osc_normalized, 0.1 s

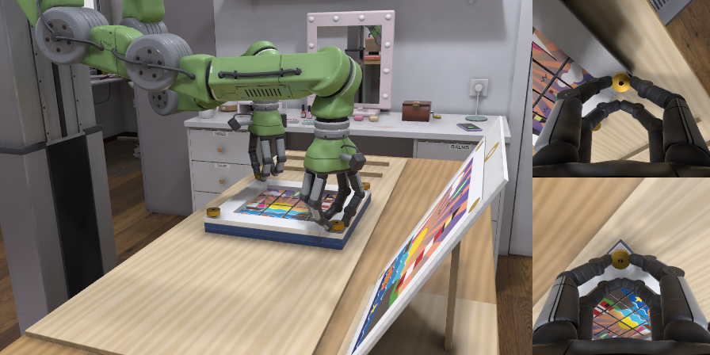R 633 -132 58, 0 0 -100, -68 -74 0, 19, tips 18 -18 146, 18 17 146, -18 5 142, -18 -5 142. L 418 111 58, -1 0 -100, -69 72 1, 20, tips 19 17 146, 18 -18 147, -18 -6 142, -18 5 142. Base. Camera 851 -983 400, -35 89 -29, 93 36 -3

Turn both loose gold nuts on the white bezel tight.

[0.019, 0.017, -0.002, 0.014, 0.000, -0.331, 0.93, 0.000, 0.000, 0.000, 0.000, 0.000, 0.000, 0.000, 0.000, 0.000, 0.000, 0.000, 0.000, 0.011, -0.018, 0.000, 0.000, 0.002, -0.340, 0.93, 0.000, 0.000, 0.000, 0.000, 0.001, 0.006, 0.000, -0.006, 0.006, 0.000, 0.000, 0.000, 0.000, 0.000, 0.000]
